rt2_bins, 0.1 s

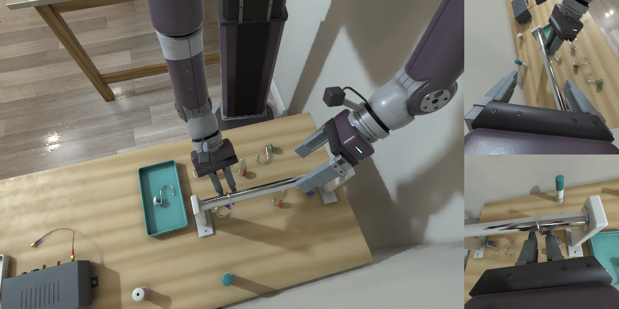R 522 -164 947, 70 24 -68, 25 -96 -9, 20. L 522 -13 1083, 21 -65 -73, -83 27 -49, 94. Camera 681 -178 1557, -39 6 -92, 12 99 1

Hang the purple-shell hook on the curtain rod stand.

0 128 128 128 128 128 128 201 128 128 128 128 128 128 0
